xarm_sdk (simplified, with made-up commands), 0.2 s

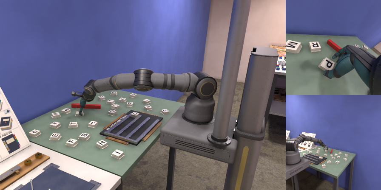R 703 70 28, 28 19 -94, 57 -82 0, 30, tips 12 10 104, 13 69 105, 5 37 62. Base. Camera -128 996 587, 40 -84 -35, -90 -44 3
arm.set_servo_cartesian([703.4, 69.8, 28.3, 179.9, -19.7, 35.1])
arm.set_gripper_position(321)
arm.move_thumb(12.2, 9.7, 104.2)
arm.move_index(12.6, 68.8, 105.4)
arm.move_middle(5.2, 36.6, 62.3)
base.move(0.0, 0.0, 0.0)

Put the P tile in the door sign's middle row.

arm.set_servo_cartesian([707.6, 71.5, 15.8, 179.9, -20.2, 35.1])
arm.set_gripper_position(244)
arm.move_thumb(12.2, 14.3, 104.2)
arm.move_index(12.6, 64.3, 105.4)
arm.move_middle(5.2, 36.6, 61.8)
base.move(-0.1, 0.0, 0.0)
